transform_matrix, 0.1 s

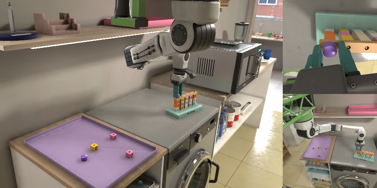R 636 -431 128, 0 0 -100, 11 -99 0, 33. Base. Camera -83 704 624, 62 -70 -35, -74 -67 3
matrix: 0.994 0.110 0.005 0.636 0.110 -0.994 -0.003 -0.431 0.005 0.004 -1.000 0.128; gripper: 0.033
base: 0.000 0.000 0.000

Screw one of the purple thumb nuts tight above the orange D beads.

matrix: 0.831 0.556 0.006 0.636 0.556 -0.831 -0.001 -0.431 0.004 0.004 -1.000 0.127
